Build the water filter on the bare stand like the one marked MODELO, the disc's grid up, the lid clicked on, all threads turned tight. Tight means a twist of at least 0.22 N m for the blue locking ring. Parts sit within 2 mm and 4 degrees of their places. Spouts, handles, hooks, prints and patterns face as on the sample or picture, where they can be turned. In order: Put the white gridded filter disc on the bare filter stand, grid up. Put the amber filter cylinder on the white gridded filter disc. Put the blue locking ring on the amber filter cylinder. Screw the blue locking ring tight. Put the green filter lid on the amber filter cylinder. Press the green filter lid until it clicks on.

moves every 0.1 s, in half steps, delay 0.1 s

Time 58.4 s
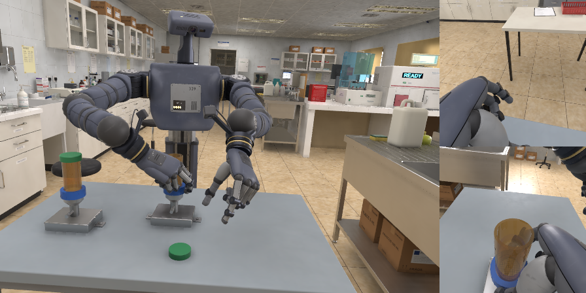C514 R473578444513586550597499477060t515509625i524584625m507585625r490540566l479539559e395534485 L502569395453585474452500588047t515496624i515411625m506457574r490460566l479461560e535540506

hold
hold
R498500499500500500500
hold
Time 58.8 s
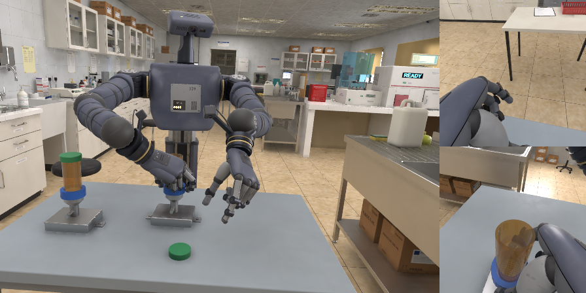C514 R473577444506586551599500488060t515509625i524584625m507585625r490540566l479539559e401533484 L502569395453585474452500588047t515496624i515411625m506457574r490460566l479461560e535540506

hold
Rt500504500i500495500m500495500
hold
Ri500495500m500495500
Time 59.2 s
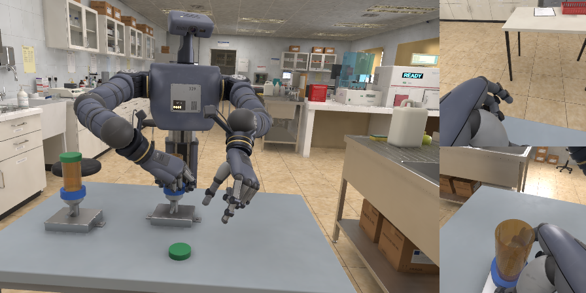C514 R473577444506586551599500488055t516511625i524581625m507582625r490540566l479539559e401533484 L502569395453585474452500588047t515496624i515411625m506457574r490460566l479461560e535540506

R498500499499504502500t500508499m500497499
R498500499500512500500t501526495i499488498m499488497r500500497l500500498
R496500500500524500500t503542488i498480496m499481494
R494500499500544500500t503542487i498480496m499480494r500500497l501500497e420500516
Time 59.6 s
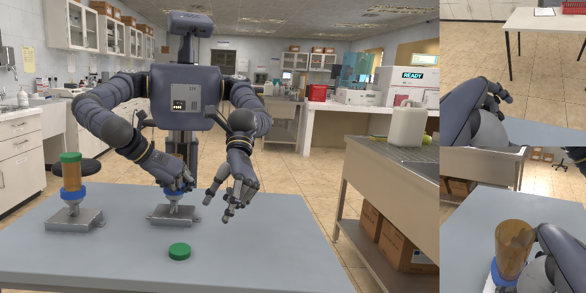C514 R472577444509586550598500483052t516513624i524579625m506580625r490540565l479539558e399533484 L502569395453585474452500588047t515496624i515411625m506457574r490460566l479461560e535540506

R494502499499564502500t503539489i498480496r500500497
R491502500499578502500t502533492i498483497m500483496l501501498
R490502502500582500500t501526495i499487499m500486498r500500497l500501498e404462530
R492502503501574498500t500517497i499491499m500491499l500500498e430446523
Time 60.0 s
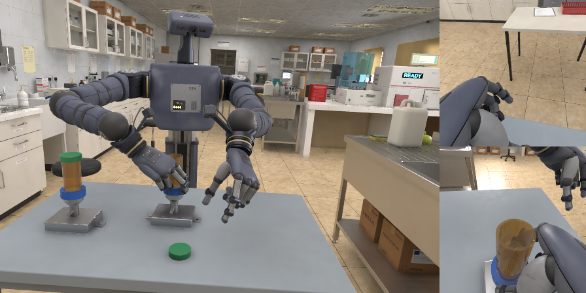C514 R472578444530587540580501440051t516514625i524579625m507580625r490540561l479540555e380532489 L502569395453585474452500588047t515496624i515411625m506457574r490460566l479461560e535540506

R494502504501560498500t500512498i499493499m499493499r500501497l500500498
R495502502500552500500t500508499i499494499m499494499r500501497l500501498
R496502505502550501500t500507499i499495499l500501498e483476508
R495502506502552501500t500512499i499493500m500493499r500501499e484518510
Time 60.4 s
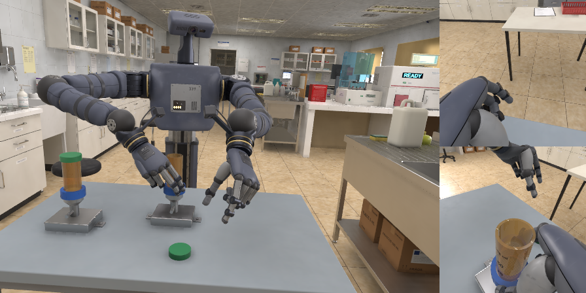C514 R472578444545586523547500412053t516513624i524580625m506581625r490541558l478541553e370522492 L502569395453585474452500588047t515496624i515411625m506457574r490460566l479461560e535540506

R495502506502556501500t500518498i499490499m500489498r500502499l500501499e491550509
R495502506501560503500t502526495i498485498m500485496e505556504
R497504507501572503500e523542493
R498502508500586500500t501523496m499485497r500501499
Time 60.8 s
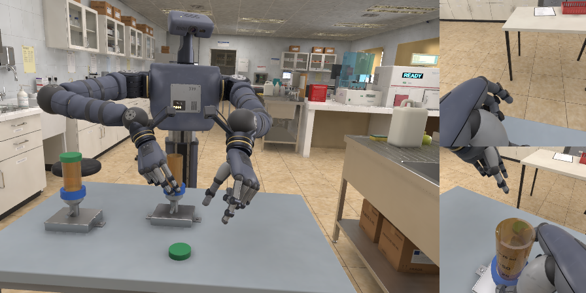C514 R472578444550586504507500400052t516514624i524580625m507581625r490543557l478542551e369529494 L502569395453585474452500588047t515496624i515411625m506457574r490460566l479461560e535540506

R498502510500592500500t501522496i498486498m499486497
R500502509502594501500t500521496i499487498m499487497e597528468
R500502509502594501500t500519497i499489499m499488498e611526470
R502502510501592503500t500519497m499490498e617524477
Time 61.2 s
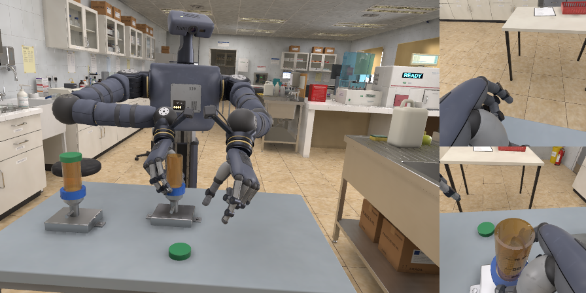C514 R472578444543586472445500417052t516513624i524579625m507580625r490543556l478542551e383535489 L502569395453585474452500588047t515496624i515411625m506457574r490460566l479461560e535540506

R502502510501584503500t500518498i498491499e614524487
R505502509502574501500t500517498e602500490
R503502508502556501500m500491499e574466488
R501500507502536501500t499513499i499493499m500493499e552452489
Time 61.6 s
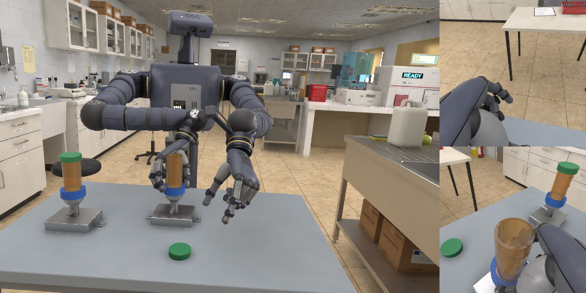C514 R472578445521585452408500461052t516513625i524579626m506580625r490543556l478542551e405539485 L502569395453585474452500588047t515496624i515411625m506457574r490460566l479461560e535540506

R500500504502520501500t500505500i500498500m500498500
R498500504503506499500t500499500i500501500m500501500e508484497
R497500505503490499500t500499500i500503500m500502500
R497500503502474501500t500497500i500503500m500503500
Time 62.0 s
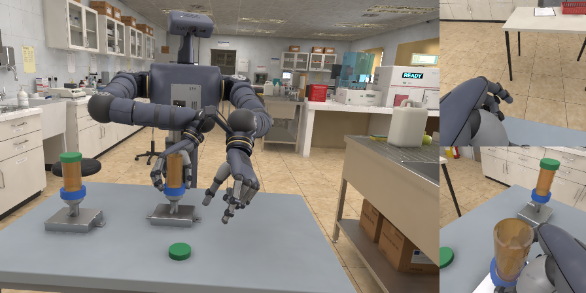C514 R472578445516586451405500470056t517510625i524581626m507581626r490543556l478542551e411531484 L502569395453585474452500588047t515496624i515411625m506457574r490460566l479461560e535540506

R496500500502454501500i500503500m500504500
R495500497502436501500t500498500m500502500
R492500494500420500500t499499500i500502500r500499502l500499501e396472509
R493500492500412500500t499500500r500498503l501498503e386468518
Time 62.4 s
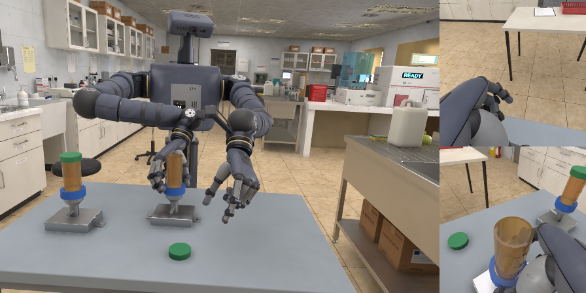C514 R472578445531586460421500438061t517508625i524584626m507584625r490543556l478542551e401529484 L502569395453585474452500588047t515496624i515411625m506457574r490460566l479461560e535540506

R494498493500410500500r500496505l501497504e386472526
R496498494501408498500t499501500r500499506l501499505e396478533
R499498493501408498500
R499500493500412500500r500501503l500500503
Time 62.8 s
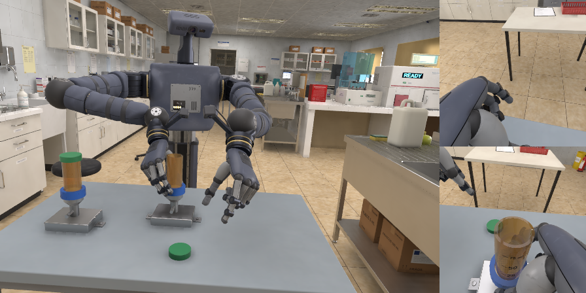C514 R472578445549586488476500403061t516509625i524585626m507584625r490540562l479539556e378523488 L501569395453585474452500588047t515496624i515411625m506457574r490460566l479461560e535540506

R500498491500426500500r500500502e466466515
R502496492501442498500m499500500l500500502e489452504 Le502498501
R503496495501452498500r500499501e503454499 Le502500501
R502498496501456498500
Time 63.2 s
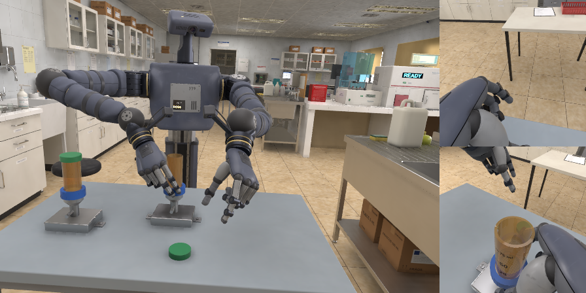C514 R472578444548586514526501404061t515509625i524585626m506584625r490541565l479539559e370516492 L501569395453585474452500588047t515496624i515411625m506457574r490460566l479461560e535540506

R501498494498458499500r500500501
R501498494498458499500
R504500497500458500500e504558497 Le500500500
R505500498500458500500
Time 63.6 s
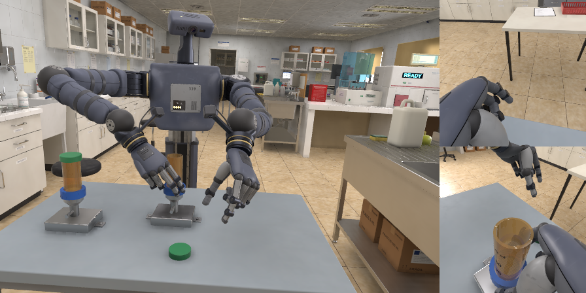C514 R472578444542586528554500416061t515509625i524585626m506584625r490540566l479539559e372514491 L502569395453585474452500588047t515496624i515411625m506457574r490460566l479461560e535540506

R504500497500448500500e528580493
R506498496498432499500e559580483
R505502498500422500500
R508500497500422500500
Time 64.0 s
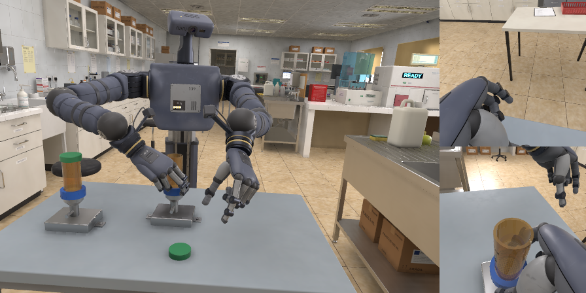C514 R472578443527586543584500446061t515509625i524585626m506584625r490540566l479539559e378530489 L501569395453585474452500588047t515496624i515411625m506457574r490460566l479461560e535540506

R507500499498434499500
R504500502498452499500
R499498502500472500500
R497498501500488500500
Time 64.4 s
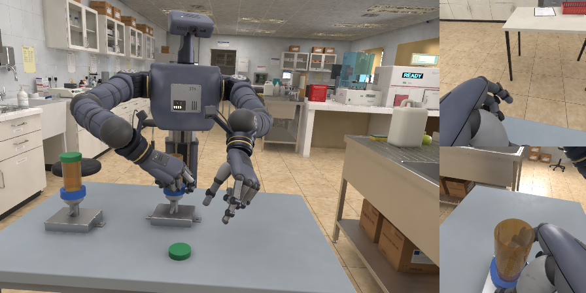C514 R473578444508586550599500486061t515509625i524585626m506584625r490540566l479539559e398533485 L502569395453585474452500588047t515496624i515411625m506457574r490460566l479461560e535540506

hold
R500500500
hold
Rt500504500i500495500m500495500
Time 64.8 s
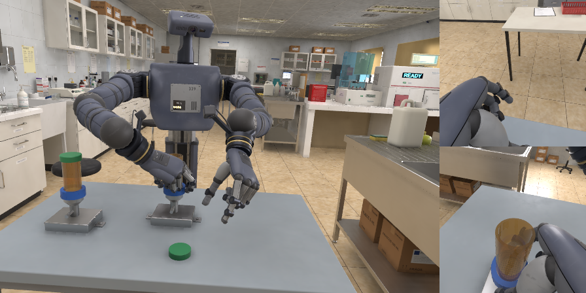C514 R472577444506586550599500488061t515509625i524585626m506584625r490540566l479539559e401533484 L501569395453585474452500588047t515496624i515411625m506457574r490460566l479461560e535540506

hold
Ri500495500m500495500
R498500499500502500500t500505499m500497499
R498500499500506500500t501523496i499489498m500489497r500500498l500500498
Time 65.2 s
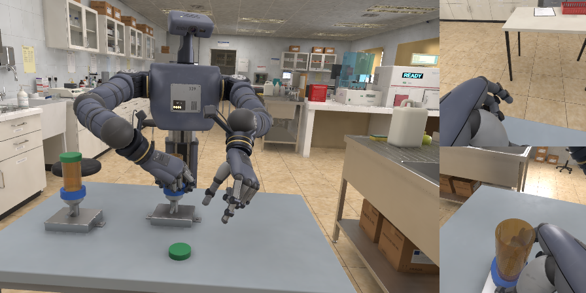C514 R473578444506586550599500488055t515511625i524580626m506581626r490540566l479539559e401533484 L502569395453585474452500588047t515496624i515411625m506457574r490460566l479461560e535540506

R498500499500516500500t503539489i498481496m500481494r500500497
R496502498499532502500t503542488i498480496m500479494l501500497
R494502499499552502500t503538489r500500497e413498517
R491500500500570500500t502533492i498483497m499482496r500500497l501501498
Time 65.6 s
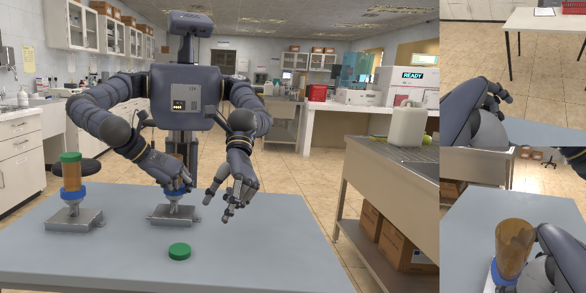C514 R472578444514586548596500472051t516514624i525579625m507580625r490540563l479539557e395534485 L502569395453585474453500588047t515496624i515411625m506457574r490460566l479461560e535540506

R491502500500582500500t501527495i498486498m499486497l501500498
R492502503500580500500t500518497i498491499m499489498r500500497l500500498e414456528
R492502503501568498500t499512499i498494500m500493499l500500498
R494502504501556498500t499509499i499495500m500494499r499500497l500500498
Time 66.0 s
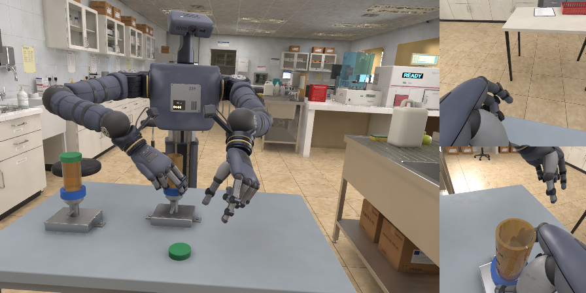C514 R472578444537587534567500426052t516513624i525579625m506580625r491540560l479540554e375529491 L502569395453585474452500588047t515496624i515411625m506457574r490460566l479461560e535540506

R494502504502550501500t499507499i499496499m500495499r499501498l500501498
R495504506502550501500t499511499i499494499m500493499e486488507
R497504507502554501500t500516498i499491499m500490498r500502499l500501499e487528509
R495502506500558500500t501524496i498487498m499486497l500501499e497552507
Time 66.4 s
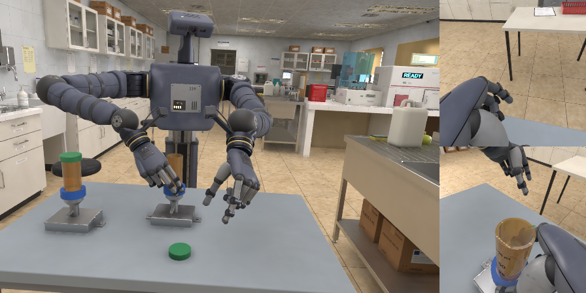C514 R472578444548586518535500406053t515513624i524580625m507581625r490541557l479541552e369522493 L502569395453585474452500588047t515496624i515411625m506457574r490460566l479461560e535540506

R495504506499564502500t501525495i498486498m499485496e511550501
R497504507501578503500t501524496m499485497r500501499
R498502510502588501500t500523496
R498502510500592500500t500522496i498488498m500486497
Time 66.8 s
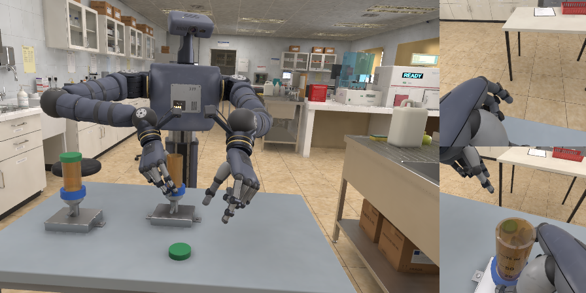C514 R472578444550586488477500403051t516514624i524579625m506580625r490543556l478542551e375533491 L502569395453585474452500588047t515496624i515411625m506457574r490460566l479461560e535540506

R500502509500594500500t500520497i499488499m500487498e603526468
R502502510502594501500t500519497i499490499m500488498e617520471
R502502510501588503500m499489498e619522481
R505502509501582503500t499518497i498492499m499490498e611520490
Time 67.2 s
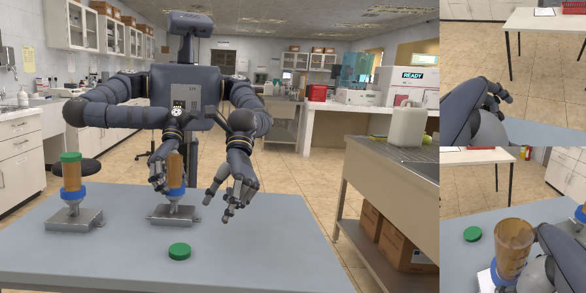C514 R472578444532586460422500438052t516513624i525579625m507580625r490543556l478542551e397539486 L502569395453585474452500588047t515496624i515411625m506457574r490460566l479461560e535540506

R505502509502568501500t499517498m499491498e593488490
R503502508502548501500e561458488
R500500504502528501500t499509499i499495499m500495499e537456491
Rt500501500i500499500m500499500
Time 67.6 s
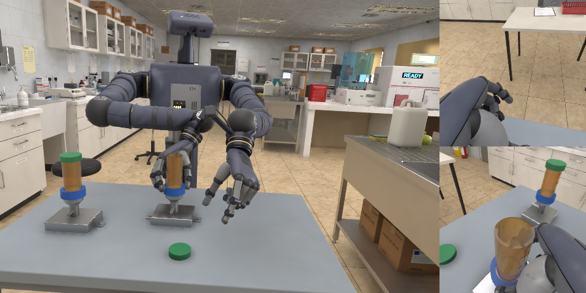C514 R472578445515586451405499469052t516512624i524579625m506580625r490543556l478542551e410535484 L502569395453585474452500588047t515496624i515411625m506457574r490460566l479461560e535540506

R498500504503498499500t500499500i500501500m500501500
R498500504503484499500t500498500i500503500m500503500
R496500503503466499500t499497500i500504500m500504500e460484497
R494500499500446500500
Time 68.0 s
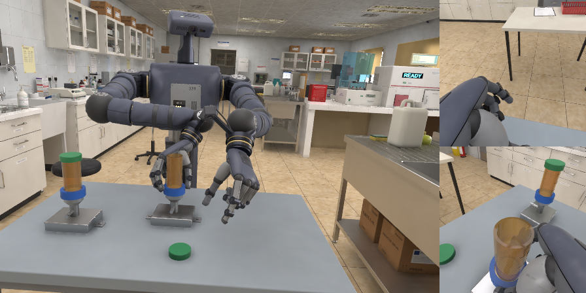C514 R472578445518586452406500465057t517510625i524581625m506582626r490543556l478542551e411532484 L501569395453585474453500588047t515496624i515411625m506457574r490460566l479461560e535540506

R494500495500430500500i500503500r500500501l500500501
R494500495500418500500t499500500i500501500r500499502e393472512
R494498495500410500500t499501500r500498506l501498505e389470521
R494498493500408500500i499500500r500499504l500499503e389474530
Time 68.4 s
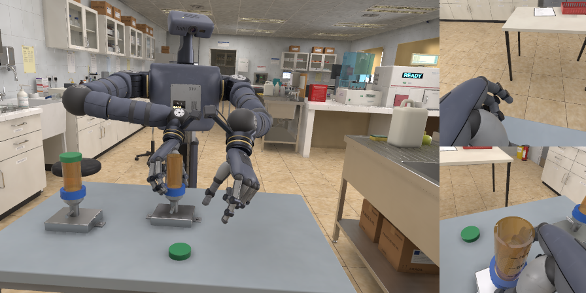C514 R472578445539586468437500422062t516508625i524584625m506584626r490542558l478542552e393527484 L501569395453585474453500588047t515496624i515411625m506457574r490460566l479461560e535540506

R497500492501408498500l500499502e403478534
R499500493501408498500t500501500r500500502l501498503
R499498493501416498500
R500496491499434497500r500500502e476460509
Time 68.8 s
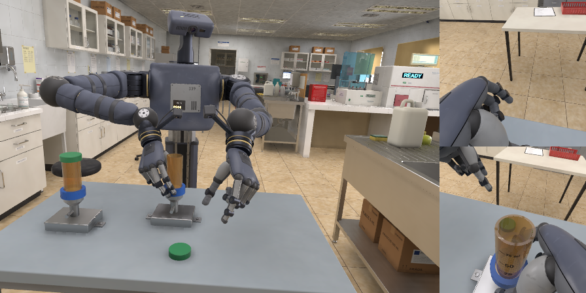C514 R472578445550587503506501400061t515509625i524584625m506584626r490541563l479538557e371521492 L501569395453585474452500588047t515496624i515411625m506457574r490460566l479461560e535540506

R501498494499448497500r500500502l500500501e497452501 Le502500501
R503498495500452500500
R503498495500456500500r500500502l500501501
R502496492498458499500
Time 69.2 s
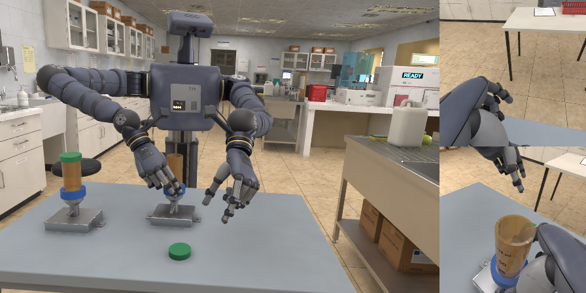C514 R472578444547586519537500407061t515509625i524584625m506585626r490541564l479538558e371514492 L502569395453585474452500588047t515496624i515411625m506457574r490460566l479461560e535540506

R502498496500460500500r500499501e502544496
R503500499500460500500l500500501
R503500499500456500500e512572497
R506498496500440500500e540584490
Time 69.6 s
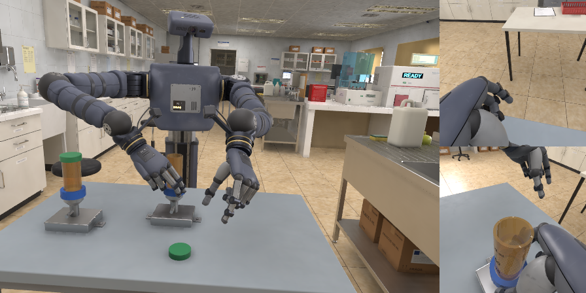C514 R472578444539586532562500422061t515509625i524584625m506585626r490540566l479539559e372519491 L501569395453585474452500588047t515496624i515411625m506457574r490460566l479461560e535540506

R506502496500426500500
R506502496498422499500
R507500499498424499500
R506498501500440500500
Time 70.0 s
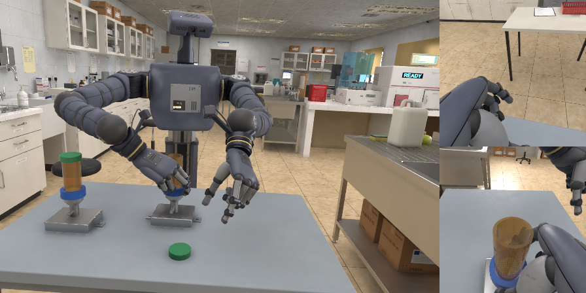C514 R472578443519586547593500463061t515509625i524584625m506585626r490540566l479539560e385532487 L501569395453585474452500588047t515496624i515411625m506457574r490460566l479461560e535540506

R504498502500460500500
R499498502498480499500
R497500501
hold
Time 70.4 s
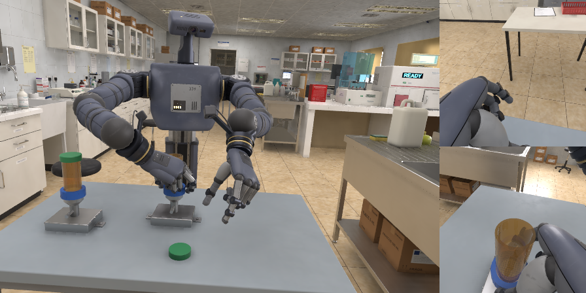C514 R473578444507586550599499488061t515509625i524584625m506585626r490540566l479539560e401533484 L502569395453585474452500588047t515496624i515411625m506457574r490460566l479461560e535540506

hold
Rt500502500i500497500m500497500
Rt500510500i500489500m500489500
Rt500511500i500488500m500488500
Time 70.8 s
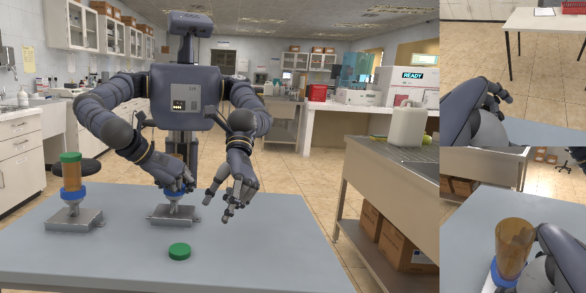C514 R472578444507586550599499488055t515511625i524581625m506581626r490540566l479539560e401533484 L502569395453585474452500588047t515496624i515411625m506457574r490460566l479461560e535540506

R498500499500502500500t500499500i500495500m500499500
R498500499502510501500t501517498i499494499m500492497r500500499l500500499
R496502500502518501500t502535491i498486497m499484494r500500497l501500497
R493502501500536500500t504548484i498478495m499478492
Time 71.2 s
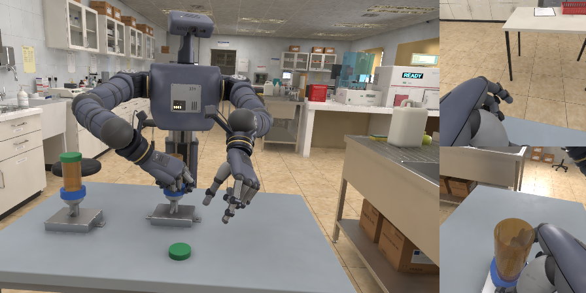C514 R473578444509586550599500483052t515512625i524579626m507580625r490540565l479539559e400533484 L502569395453585474452500588047t515496624i515411625m506457574r490460566l479461560e535540506

R493500501500548500500r500500497l501501497
R496500500500544500500t504547483i498475494m499475492r500500497l501500497
R496500500500534500500l500500498
R496500500500528500500i497475494r500500497l500500498e463490509
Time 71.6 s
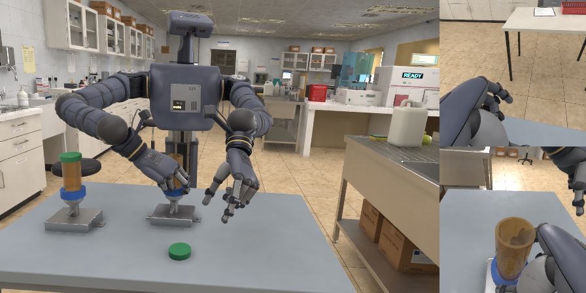C514 R472578444523586546590500456050t516514624i525579625m506580625r491540561l479539555e386534487 L501569395453585474452500588047t515496624i515411625m506457574r490460566l479461560e535540506

R496500498500524500500
R496500498499524502500r500501497l500501498
R496500500500528500500
R496502500500540500500
